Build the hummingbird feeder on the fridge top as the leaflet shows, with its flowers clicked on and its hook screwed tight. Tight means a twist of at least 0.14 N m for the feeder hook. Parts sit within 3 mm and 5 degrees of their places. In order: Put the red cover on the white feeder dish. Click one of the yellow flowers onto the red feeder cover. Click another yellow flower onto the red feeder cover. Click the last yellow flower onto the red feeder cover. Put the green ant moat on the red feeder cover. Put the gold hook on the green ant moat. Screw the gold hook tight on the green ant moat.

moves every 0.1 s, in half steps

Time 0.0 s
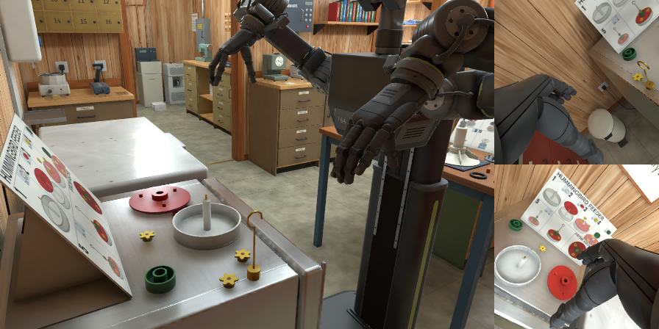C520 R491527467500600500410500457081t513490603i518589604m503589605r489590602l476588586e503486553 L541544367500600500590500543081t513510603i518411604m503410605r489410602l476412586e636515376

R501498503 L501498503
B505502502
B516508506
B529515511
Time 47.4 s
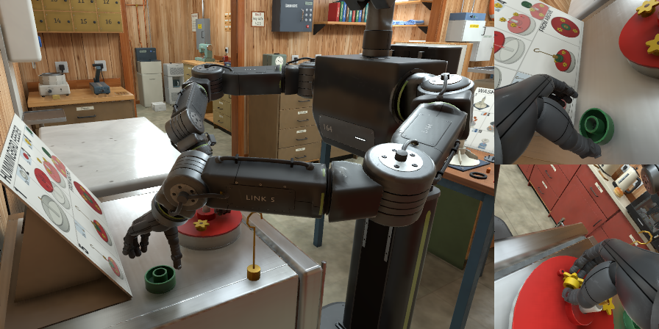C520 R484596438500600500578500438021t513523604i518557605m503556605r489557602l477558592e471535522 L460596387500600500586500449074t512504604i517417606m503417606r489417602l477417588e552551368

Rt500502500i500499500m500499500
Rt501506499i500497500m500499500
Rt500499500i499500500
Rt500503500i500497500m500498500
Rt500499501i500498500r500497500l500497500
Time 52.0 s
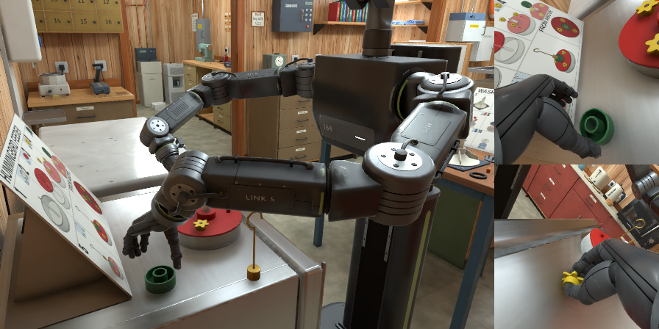C520 R460605472510599491577486437009t513529604i517550606m503550605r490546602l477546592e476543546 L460596387500600500586500449074t512504604i517417606m503417606r489417602l477417588e552550369

R490490510520506522500t500496500i500503500m500503500r500504500l500504500
R490490510515504518500t500488500i500512499m500510500r500514500l500512500
R489494512t500483500i500516500m500515500r500518500l499517500
R489496512i500514500m500514500l500519500
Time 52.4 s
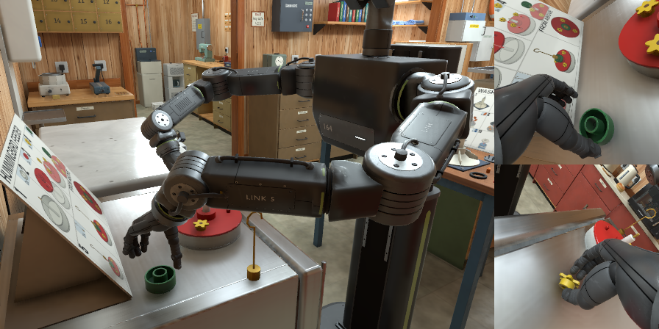C520 R458604474500600499576499435029t513518604i517560605m503559605r490558603l477557592e476540547 L460596387500600500586500449074t512504604i517417606m503417606r489417602l477417588e552550368

R488498514t500492500r500510500l500512500
R486498513l500507499
R489496512
R494482506
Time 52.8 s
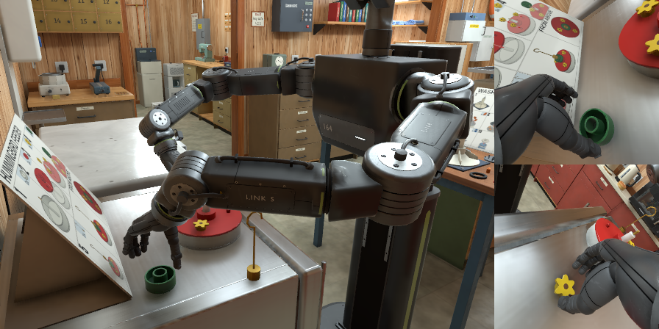C520 R455604476500600500576500435045t513510604i517568605m503568605r490568603l477569592e476540548 L460596387500600500586500449074t512504604i517417606m503417606r489417602l477417588e552550369

R503466499e498484499
R512454491e498478499
R519454486e498478499
R517466489
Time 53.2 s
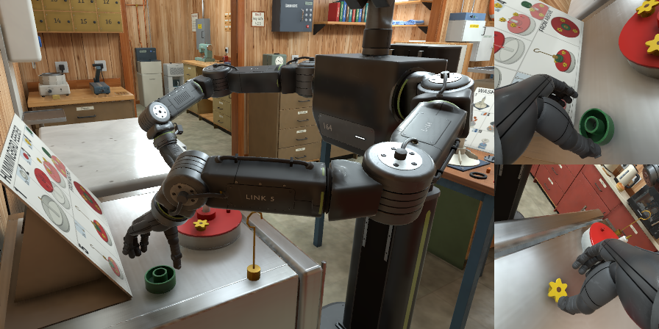C520 R456599475499600500576500435045t513510604i517568605m503568605r490568603l476570591e476537548 L460596387500600500586500449074t512504604i517417606m503417606r489417602l477417588e552550369

R511480492
hold
hold
hold
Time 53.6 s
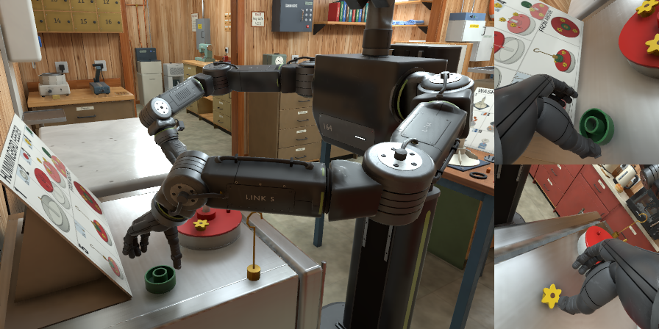C520 R457596474500600500576500435045t513510604i517568605m503568605r490568603l476570591e476536548 L460596387500600500586500449074t512504604i517417606m503417606r489417602l477417588e552550369

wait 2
R498516508500502500500
R491532516500506500500
R489542519
R491544516500506500500
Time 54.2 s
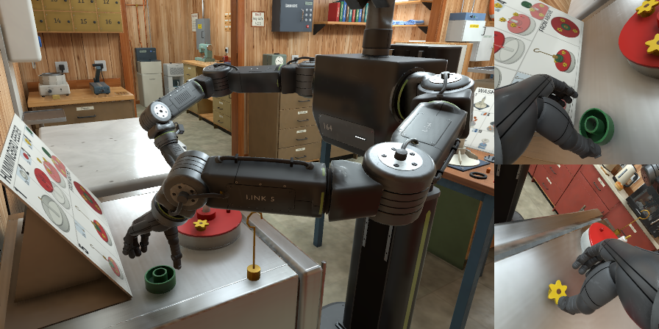C520 R456599475500600500575500433045t513510604i517568605m503568605r490568603l476570591e476537549 L460596387500600500586500449074t512504604i517417606m503417606r489417602l477417588e552550369

R494540510
R499536506
R499524502
hold
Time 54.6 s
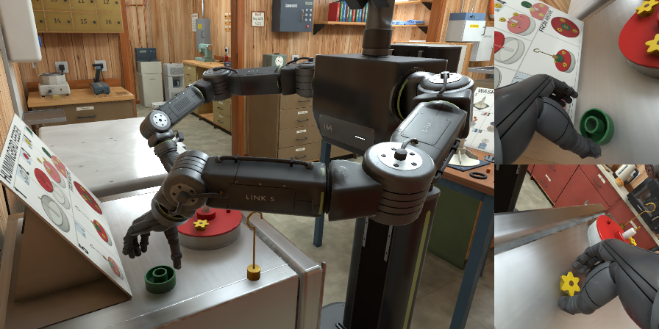C520 R455606477500600500573500432045t513510604i517568605m503568605r490568603l476570591e476540549 L460596387500600500586500449074t512504604i517417606m503417606r489417602l477417588e552550369

hold
Rt500504500i500497500m500497500r500497500l500495500
Rt500506500i500495500m500495500r500495500l500494500
Rm500495500r500495500
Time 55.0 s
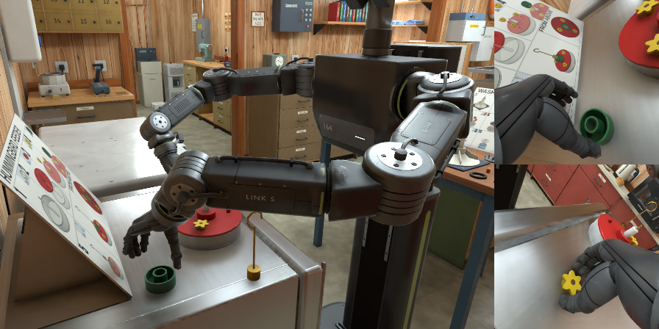C520 R455607477500600500573500432040t513513604i517566605m503565605r490566603l476566591e476540548 L460596387500600500586500449074t512504604i517417606m503417606r489417602l477417588e552550369

Rt500501500i500499500m501500500r500496500
Rt500505500i500497500m500499500
Rt500501500m500498500
Rt500502500i500498500m500499500
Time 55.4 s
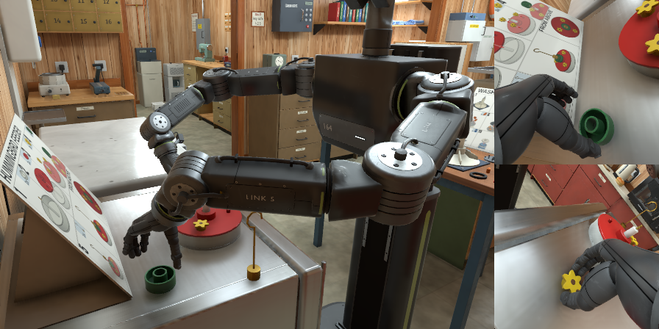C520 R455607477500600500573500432033t513517604i517562605m503563605r490562603l476564591e476540548 L460596387500600500586500449074t512504604i517417606m503417606r489417602l477417588e552550369

Rt500506499i500496499m500497499
Rt500501500i500499500m500499500r500497500l500497500
Rt500505500i500497500m500499500r500494500l500494500
Rt501509498i500495499m500498500
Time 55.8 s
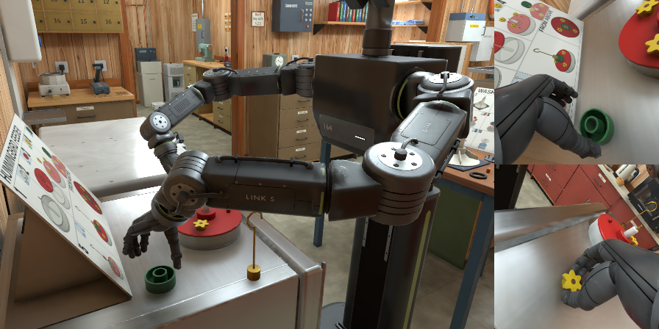C520 R455607477500600500573500432030t513519604i517561605m503561605r490559603l476561591e476540548 L460596387500600500586500449074t512504604i517417606m503417606r489417602l477417588e552550369

Ri500494499
Rt501510498i500493499m500496500r500498500l501497500
Rm500496499
Ri500492498
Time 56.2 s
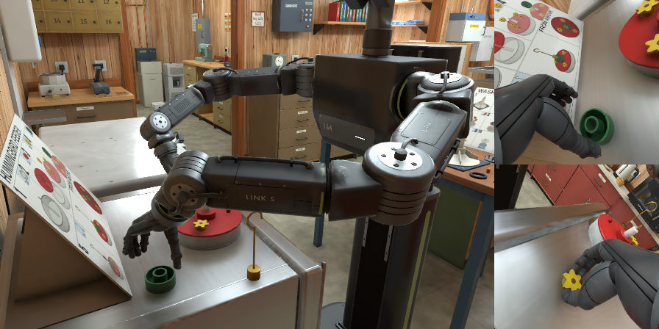C520 R455607477500600500573500432027t513521604i518560605m503561605r490555603l477557591e476540548 L460596387500600500586500449074t512504604i517417606m503417606r489417602l477417588e552550369

hold
R504494500
R510474494
R519450483500498500500e496478495
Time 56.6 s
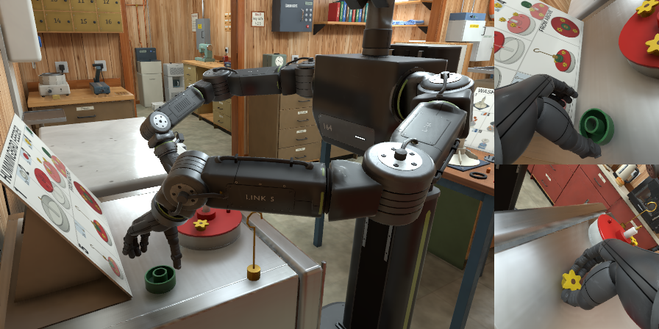C520 R455606477500600500573500432027t513520604i518559605m503560605r490555603l477556591e476540549 L460596387500600500586500449074t512504604i517417606m503417606r489417602l477417588e552550369

R542442457500496500500e491472483
R566446431500494500500
R585454410500492500500
R594458401500490500500
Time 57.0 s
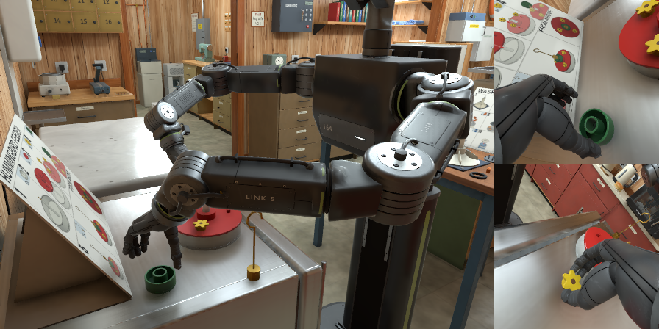C520 R463598468500600500575500434027t513520604i518559605m503560605r490555603l477556591e475536546 L460596387500600500586500449074t512504604i517417606m503417606r489417602l477417588e552550369

R599460397498490499500e480486429
R600462398499490497500e480484420
R598464399498490499500e482480417
R595466404500490500500
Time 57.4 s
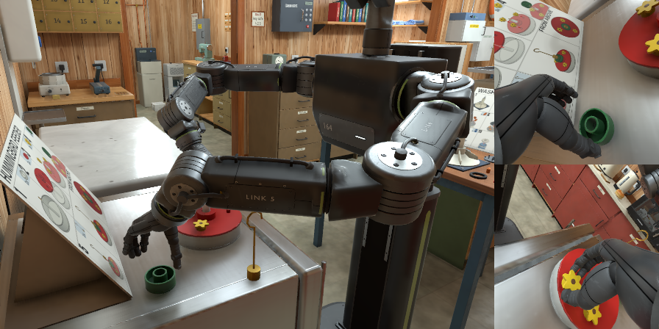C520 R478592452500600500579500438027t513520604i518559605m503560605r490555603l477556591e472533535 L460596387500600500586500449074t512504604i517417606m503417606r489417602l477417588e552550369

R579478420500492500500
R561490440498494499500
R538500464498496499500
hold
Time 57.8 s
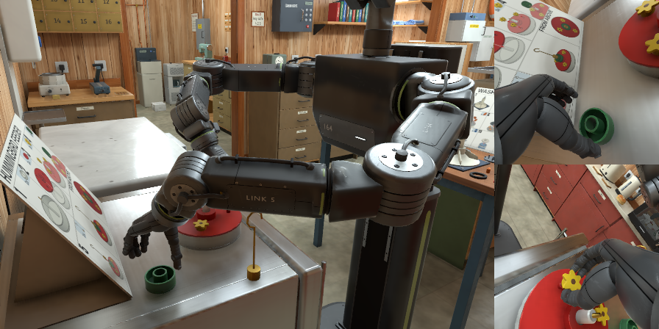C520 R488589441500600500581500441027t513520604i518559605m503560605r490555603l477556591e471532525 L460596387500600500586500449074t512504604i517417606m503417606r489417602l477417588e552550369

hold
hold
R502498501
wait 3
R499512502497502501500
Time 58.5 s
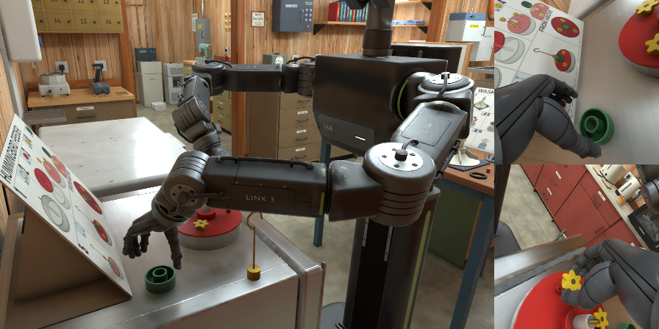C520 R489589440500600500581500442027t513520604i518559605m503560605r490555603l477556591e471532524 L460596387500600500586500449074t512504604i517417606m503417606r489417602l477417588e552550368

R498524503
R498528503496502500500
R501526503
R502522501
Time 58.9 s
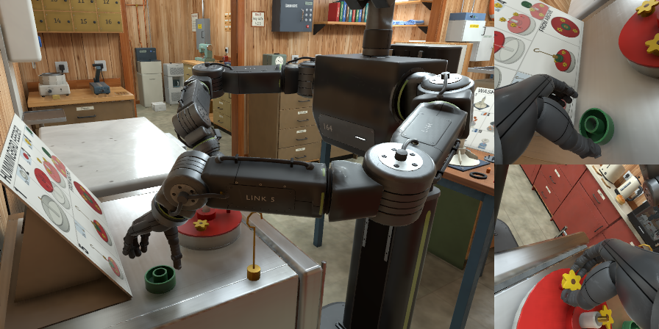C520 R488593440500600498581499441027t513520604i518559605m503560605r490555603l477556591e471535525 L460596387500600500586500449074t512504604i517417606m503417606r489417602l477417588e552550369

R502518501
hold
hold
hold
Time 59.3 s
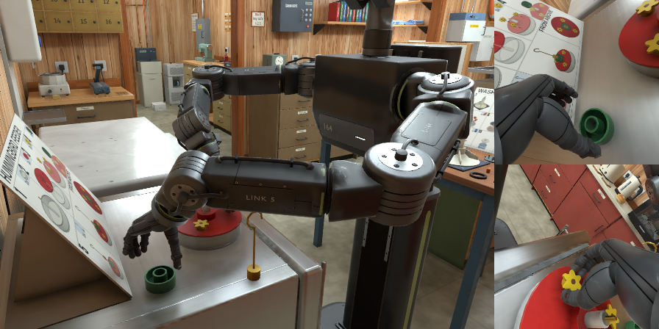C520 R488596440500600498581499441027t513520604i518559605m503560605r490555603l477556591e471536524 L460596387500600500586500449074t512504604i517417606m503417606r489417602l477417588e552550368

hold
R502504501t501513497
R502510501t502522493i499488497m500494498
R502514501t503525491i499486496m500493498e500504496
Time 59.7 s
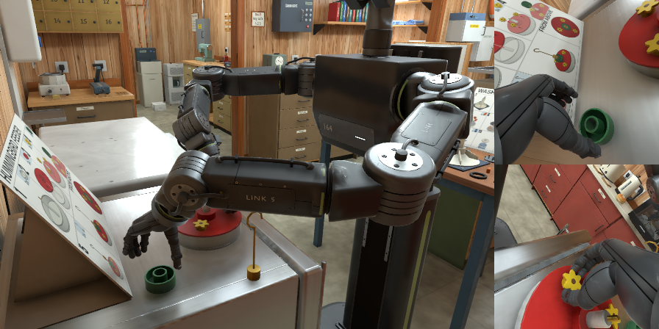C520 R488597440500600498581499441026t513521604i517559605m503560605r490555603l477556591e471537524 L460596387500600500586500449074t512504604i517417606m503417606r489417602l477417588e552550368

R502514501t503526491i499485496m500492498r500499500l500499500e500504496
Rt502525491e500502496
hold
R502498501
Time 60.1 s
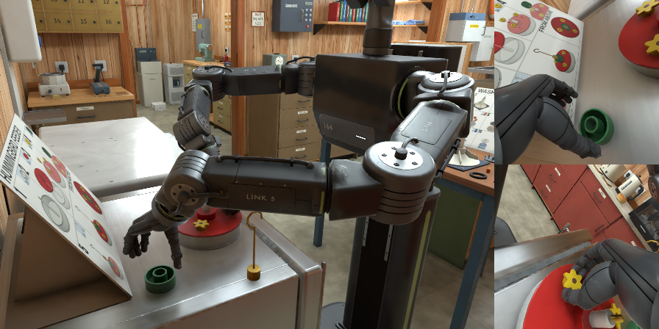C520 R488598440500600497581498441026t513521604i517560605m503560605r490554603l477555591e471537524 L460596387500600500586500449074t512504604i517417606m503417606r489417602l477417588e552550369

R502492501
R503490499
hold
hold
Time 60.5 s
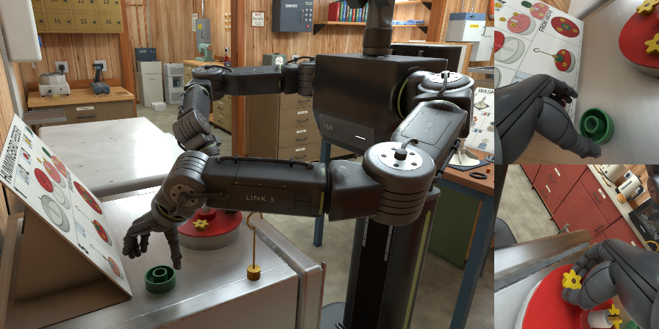C520 R488597440500600498581499441026t513522604i517560605m503560605r490554603l477555591e471536524 L460596387500600500586500449074t512504604i517417606m503417606r489417602l477417588e552550369

R503496502
hold
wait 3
R500498504499494502500
R499500506500488500500
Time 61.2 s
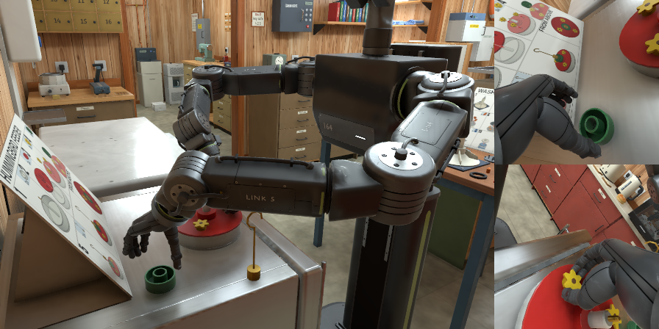C520 R488597440500600498581499442026t513522604i516560605m503560605r490554603l477555591e471536524 L460596387500600500586500449074t512504604i517417606m503417606r489417602l477417588e552550369

R498500508500484500500
R498502508500484500500t501518494i501488497m501494498
Rt500506499i500496500m500498500
Rt500499500i500501500m500501500r500501500l500501500
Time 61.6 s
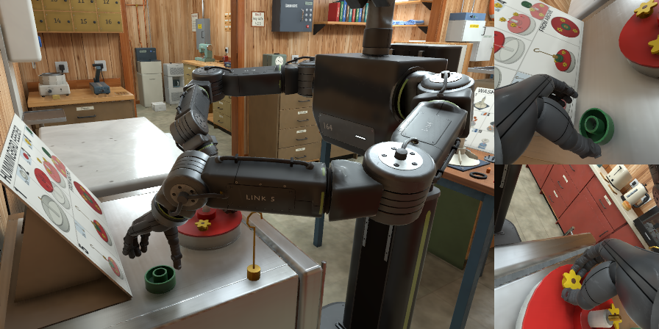C520 R488597441500600497585498448027t513521604i517560605m503561605r490554603l477555591e471537524 L460596387500600500586500449074t512504604i517417606m503417606r489417602l477417588e552550369

Rt500499500i499501500m500501500r500502500l500502500
Rt500499500i500501500m500501500
hold
Rt500497500i500503500m500503500r500503500l500503500
Rt500492500i500506500m500506500r500511500l500510500
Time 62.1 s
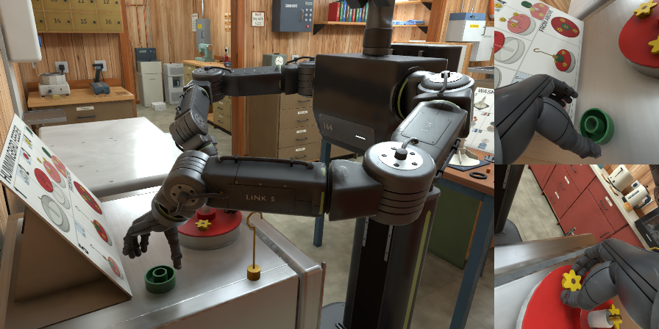C520 R488597441500600497586499449033t513518604i517564606m503564606r490557603l477559591e471537524 L460596387500600500586500449074t512504604i517417606m503417606r489417602l477417588e552550369

Rt500493500m500505500
Rt500496500i501502500m500501500l500507500
R502494501i501499500l500503500
R499474506500504500500
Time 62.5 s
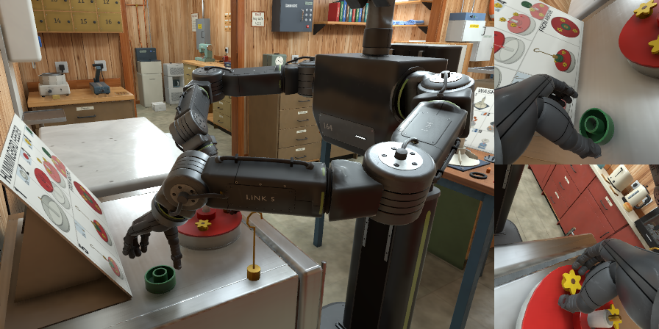C520 R488597441500600497586499449042t513512604i518567606m503566606r490567603l477568592e471537524 L460596387500600500586500449074t512504604i517417606m503417606r489417602l477417588e552550369

R492454514500510500500
R479444530500522500500e501466544
R467448543500534500500
R458454555502542501500
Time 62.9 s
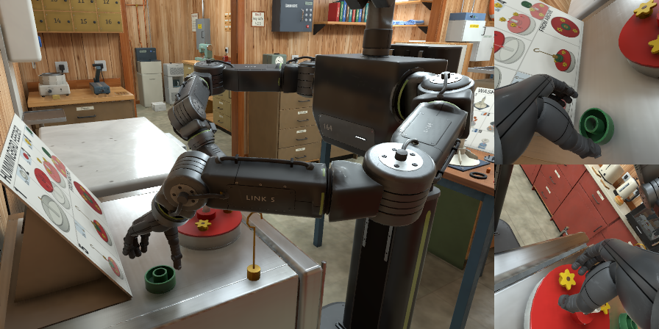C520 R484589446500600497579499438041t513512604i518566606m503566606r490567603l477568592e471533530 L460596387500600500586500449074t512504604i517417606m503417606r489417602l477417588e552550369

R454458559503548499500
R451460560501548498500
R451460560501550498500
R453462561501550498500
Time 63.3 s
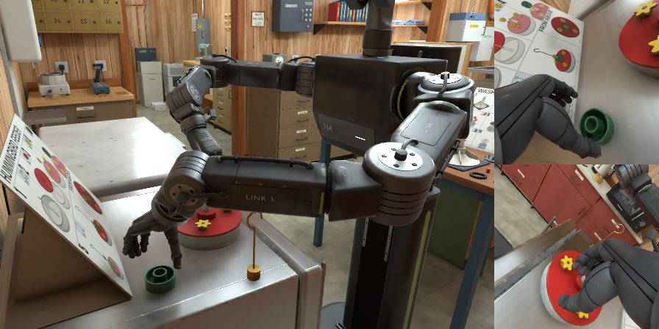C520 R476583455500600498560499420041t513512604i518566606m503566606r490567603l477568592e474529543 L460596387500600500586500449074t512504604i517417606m503417606r489417602l477417588e552550368

R453460561503550499500e528480573
R453460561502550501500e532476570
R453460561502550501500
R451460560500550500500
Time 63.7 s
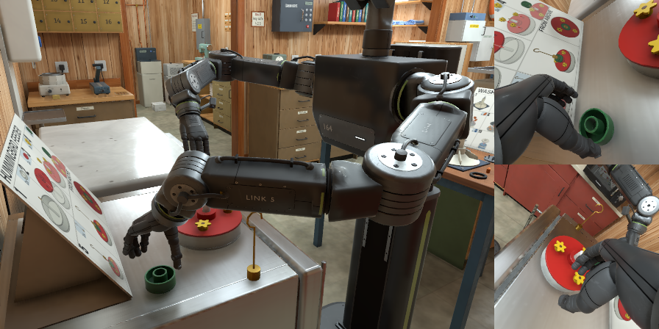C520 R468577465499600499536499407041t513512604i518566606m503566606r490567603l477568592e479526555 L460596387500600500586500449074t512504604i517417606m503417606r489417602l477417588e552550369

R451460560501550498500
R452460558501548498500
R455462555503546499500
R462468548502540501500
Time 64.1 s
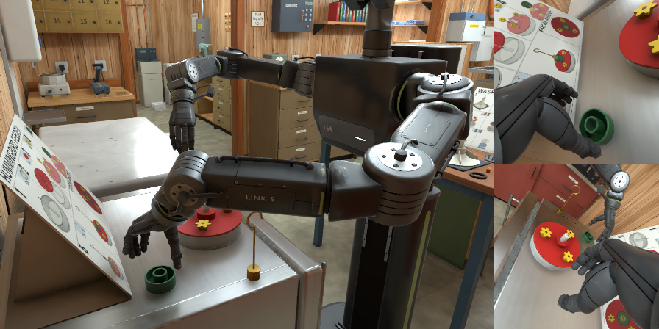C520 R462571473500600499513499401041t513512604i518566606m503566606r490567603l477568592e485525564 L460596387500600500586500449074t512504604i517417606m503417606r489417602l477417588e552551368

R470474538502532501500
R482484524502520501500
hold
R498496503500504500500
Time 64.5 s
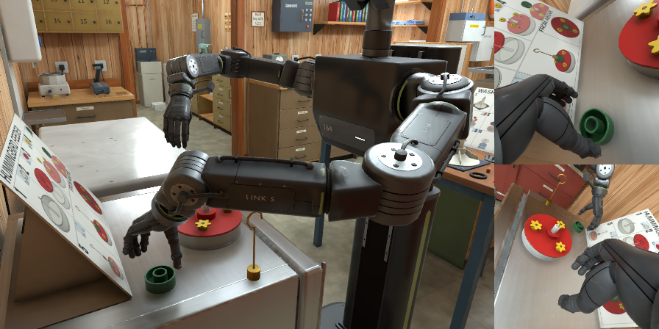C520 R457568478500600500499500400041t513512604i518566606m503566606r490567603l477568592e488525568 L460596387500600500586500449074t512504604i517417606m503417606r489417602l477417588e552551369

hold
hold
hold
L503516499
L504534497
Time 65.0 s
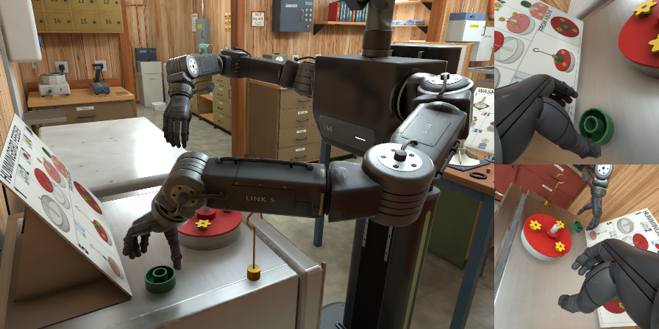C520 R457568478500600500498500400041t513512604i518566606m503566606r490567603l477568592e488525568 L460596387500600500586500449074t512504604i517417606m503417606r489417602l477417588e552551369

L504544497
L503544499501500503500
L503540499
L504534500
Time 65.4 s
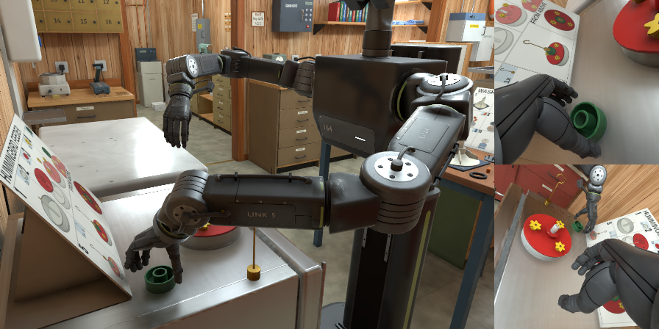C520 R457568478500600500498500400041t513512604i518566606m503566606r490567603l477568592e488525568 L460604387499600500586500448074t512504604i517417606m503417606r489417602l477417588e553554370

L504522500500500500500
hold
L502504501
Lt500496500i500501499m500502499r500502500l500502501
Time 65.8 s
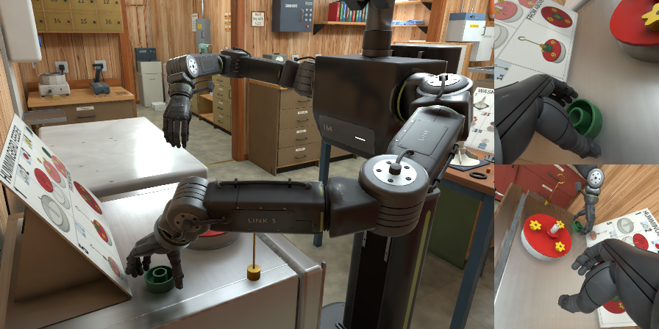C520 R457568478500600500498500400041t513512604i518566606m503566606r490567603l477568592e488525568 L460606387500600500586500448074t512504604i517417606m503417606r489417602l477417588e553556370

Lt500494500i500504499m500504499r500504500l500504502
Li500504500m500505500r500504500
Li500501500m500501500r500504500l500503501
Lt500492501i500504501m500503501r500507500l500505502
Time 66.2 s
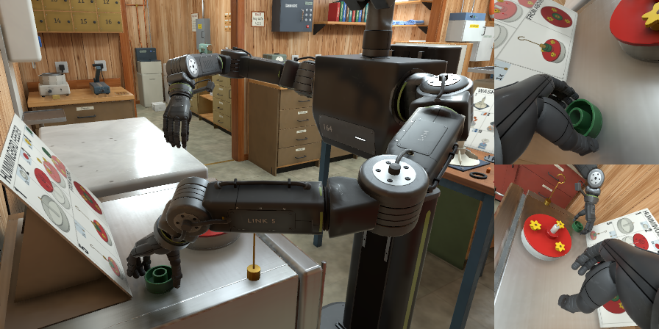C520 R457568478500600500499500400041t513512604i518566606m503566606r490567603l477568592e488525568 L460607387500600500586500448064t513498604i517421605m503422605r490421602l477421590e552556370

Lt500495500i500505500m500505500r500503500l500503501
Lt500496500r500504500l500504501
Li500503500m500505500r500503500
Lt500499500i500501500m500501500
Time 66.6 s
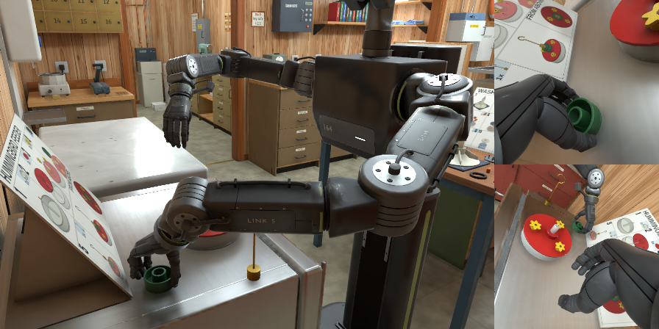C520 R457568478500600500499500400041t513512604i518566606m503566606r490567603l477568592e488525568 L460607387500600500586500448054t513493605i517426606m503427605r490427602l477429593e552556370

Lt500491500i500504500m500502500
Lt501484499i500508500m500504500r500504500l499501499
Lt501482498i500509500m500505500l499501499
Lt501483497i500510499m501508499l499500499
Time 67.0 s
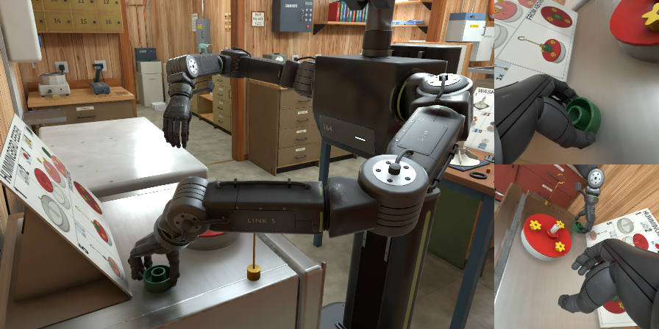C520 R457568478500600500499500400041t513512604i518566606m503566606r490567603l477568592e488525568 L460607387500600500586500448049t513489605i518427606m503427606r490431602l477432594e552556370

Li500511499m501509499r500503500l500500498
L503498499
hold
L503494499
